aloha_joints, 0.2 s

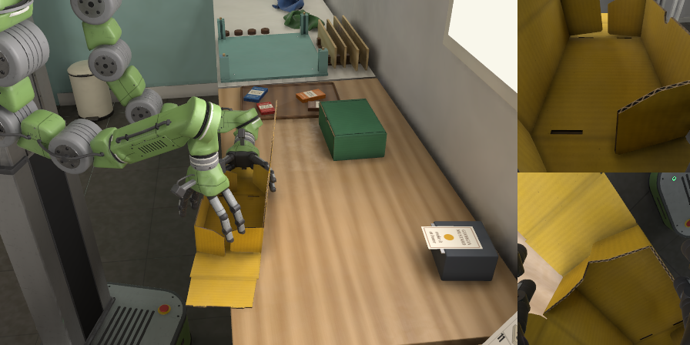R joints 3 -21 81 55 117 151 -36, 478 -219 974, 1 -1 -100, -87 48 -1, 126, tips 18 -73 146, 18 74 146, -18 74 146, -18 -73 146. L joints 10 1 12 74 112 -113 33, 483 22 902, 11 -96 -26, -99 -11 -1, 126, tips 19 89 137, 18 -92 135, -18 -89 136, -18 89 136. Torso joints 757. Base. Camera 790 -1115 1711, -18 82 -55, 98 19 -3
[0.173, 0.023, 0.204, 1.293, 1.956, -1.972, 0.568, 1.00, 0.019, 0.089, 0.137, 0.018, -0.092, 0.135, -0.018, -0.089, 0.136, -0.018, 0.089, 0.136, 0.050, -0.374, 1.412, 0.959, 2.047, 2.627, -0.634, 1.00, 0.018, -0.073, 0.146, 0.018, 0.074, 0.146, -0.018, 0.074, 0.146, -0.018, -0.073, 0.146, 0.757, 0.000, 0.000, 0.000]

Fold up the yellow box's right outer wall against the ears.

[0.173, 0.024, 0.204, 1.292, 1.956, -1.971, 0.567, 1.00, 0.019, 0.085, 0.139, 0.018, -0.086, 0.139, -0.018, -0.085, 0.139, -0.018, 0.085, 0.139, 0.144, -0.348, 1.369, 0.981, 2.017, 2.638, -0.518, 1.00, 0.018, -0.090, 0.136, 0.018, 0.091, 0.135, -0.018, 0.091, 0.135, -0.018, -0.091, 0.135, 0.757, 0.000, 0.000, 0.000]
